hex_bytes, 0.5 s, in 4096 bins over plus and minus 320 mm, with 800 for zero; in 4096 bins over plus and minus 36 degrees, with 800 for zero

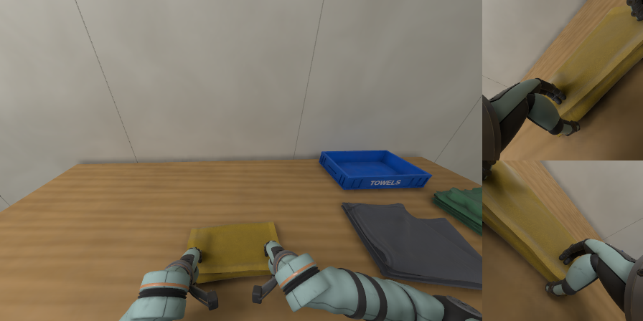R 85 494 248, -1 100 9, -8 -9 99, 48, tips 12 9 104, 18 70 105, 3 70 105. L -124 494 229, 0 100 9, 8 9 -99, 48, tips 13 -9 104, 18 -69 105, 3 -70 105. Base. Head 0 18. Camera 516, 0 51 86, 100 0 0

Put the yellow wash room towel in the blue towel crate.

7FF7FF8088008008006658008008008008008008008008008007FD81080080080067D800800800800800800800800800800800800800800
